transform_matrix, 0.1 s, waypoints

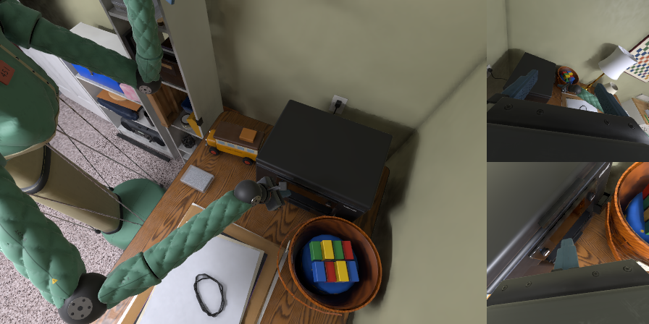R 890 -505 246, 73 5 -68, 5 -100 -1, 0. L 716 -95 780, 54 -78 -32, -74 -62 25, 110. Camera 668 -797 1121, 11 47 -88, 96 -29 -4
right matrix: 0.681 0.055 0.731 0.890 0.027 -0.998 0.049 -0.505 0.732 -0.013 -0.681 0.246; gripper: 0.000
left matrix: 0.394 -0.740 0.545 0.716 -0.100 -0.624 -0.775 -0.095 0.914 0.251 -0.320 0.780; gripper: 0.110

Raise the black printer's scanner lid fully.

right matrix: 0.670 0.099 0.736 0.920 0.065 -0.995 0.074 -0.502 0.739 -0.002 -0.673 0.242
left matrix: 0.393 -0.741 0.545 0.716 -0.099 -0.623 -0.776 -0.095 0.914 0.251 -0.318 0.781
